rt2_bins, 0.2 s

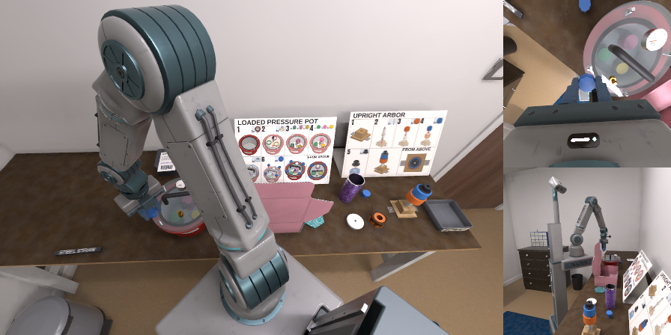R 439 64 207, 1 1 -100, 3 -100 -1, 31. Base. Head -47 50. Camera -8 94 822, 43 -47 -77, -73 -68 1

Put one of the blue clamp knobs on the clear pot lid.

0 129 126 111 128 128 128 255 128 128 128 128 128
